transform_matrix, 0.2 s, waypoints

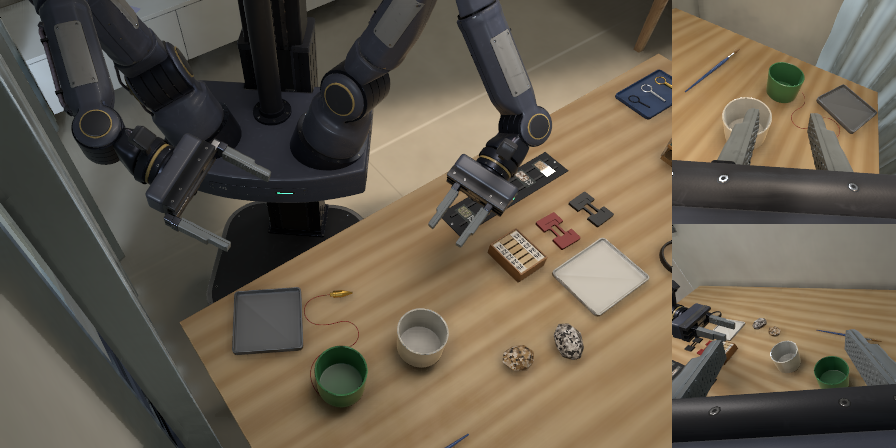R 481 79 358, 26 92 -30, 93 -32 -19, 110. L 380 388 205, 74 -53 -41, -52 -84 15, 44. Camera 985 282 1018, -59 -8 -80, -11 99 -2
right matrix: 0.272 0.926 0.260 0.481 0.228 -0.325 0.918 0.079 0.935 -0.190 -0.300 0.358; gripper: 0.110
left matrix: 0.422 -0.518 0.744 0.380 -0.102 -0.843 -0.528 0.388 0.901 0.147 -0.409 0.205; gripper: 0.044

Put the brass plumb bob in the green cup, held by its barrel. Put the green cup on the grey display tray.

right matrix: 0.271 0.925 0.268 0.499 0.234 -0.333 0.913 0.101 0.934 -0.185 -0.306 0.308
left matrix: 0.430 -0.633 0.644 0.384 -0.217 -0.765 -0.606 0.358 0.876 0.120 -0.466 0.185; gripper: 0.038
